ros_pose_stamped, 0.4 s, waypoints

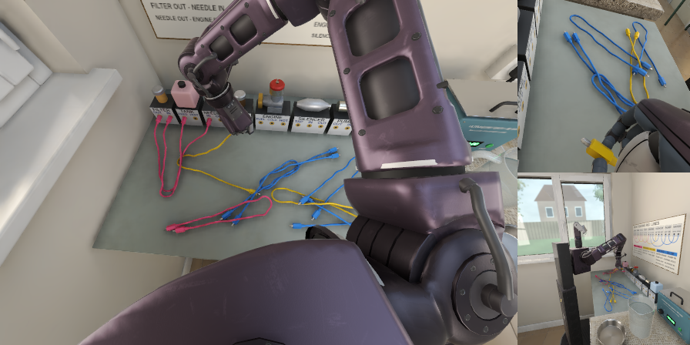R 471 -94 113, 38 -3 -92, -83 -46 -33, 2, tips 15 29 90, 15 49 91, 5 38 52, -9 36 47, -18 35 43. Base. Head -19 62. Camera 111 -22 520, 44 -15 -88, -33 -94 0
pose: {position: {x: 0.4709, y: -0.0939, z: 0.1132}, orientation: {x: -0.837, y: 0.512, z: -0.173, w: 0.089}}
gripper: {position: 0.0025}
thumb: {thumb_x: 0.0151, thumb_y: 0.0287, thumb_z: 0.0900}
index: {index_x: 0.0153, index_y: 0.0491, index_z: 0.0911}
middle: {middle_x: 0.0054, middle_y: 0.0385, middle_z: 0.0519}
ring: {ring_x: -0.0086, ring_y: 0.0364, ring_z: 0.0466}
little: {little_x: -0.0184, little_y: 0.0349, little_z: 0.0426}
base: {forward: 0.0000, left: 0.0000, turn_left: 0.000}
head: {pan: -0.339, tilt: 1.084}

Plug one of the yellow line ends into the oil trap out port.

pose: {position: {x: 0.5023, y: -0.0779, z: 0.0616}, orientation: {x: -0.907, y: 0.334, z: -0.170, w: 0.191}}
gripper: {position: 0.0000}
thumb: {thumb_x: 0.0170, thumb_y: 0.0459, thumb_z: 0.0810}
index: {index_x: 0.0186, index_y: 0.0352, index_z: 0.0831}
middle: {middle_x: 0.0054, middle_y: 0.0375, middle_z: 0.0529}
ring: {ring_x: -0.0087, ring_y: 0.0366, ring_z: 0.0465}
little: {little_x: -0.0178, little_y: 0.0340, little_z: 0.0434}
base: {forward: -0.0001, left: 0.0001, turn_left: 0.000}
head: {pan: -0.337, tilt: 1.083}
